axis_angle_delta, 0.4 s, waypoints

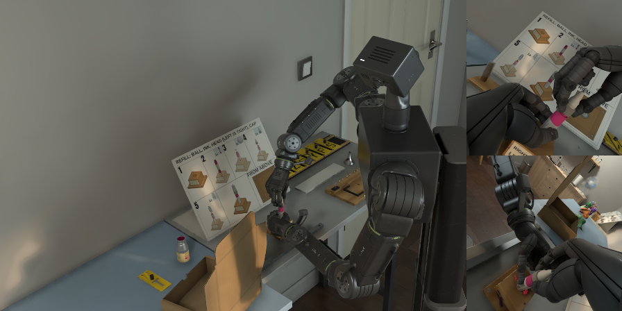R 357 -287 109, 0 0 -100, 45 90 0, 10, tips 14 29 104, 21 53 105, 5 49 105, -8 34 48, -18 34 44. L 360 -277 68, -11 -97 -23, -99 11 -1, 12, tips 13 -25 105, 19 -49 106, 6 -49 105, -8 -35 47, -19 -36 42. Base. Camera 313 1411 1245, 10 -87 -49, -100 -8 -6

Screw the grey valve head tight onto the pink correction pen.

right position: 0.1 0.4 0.0; rotation: 0.02 -0.01 1.00 58.7; gripper: 0.0; thumb: 0.0 2.1 -0.9; index: -0.3 -1.2 -0.4; middle: 0.0 -1.1 -0.5; ring: 0.0 0.0 -0.1; little: 0.1 0.0 0.0
left position: 0.1 0.1 -0.1; rotation: 0.28 0.81 -0.52 0.1; gripper: 0.0; thumb: 0.1 -2.2 -0.8; index: -0.1 1.0 -0.4; middle: -0.1 1.0 -0.5; ring: 0.0 0.0 0.0; little: 0.0 0.0 0.0
base: 0.0 0.0 0.0
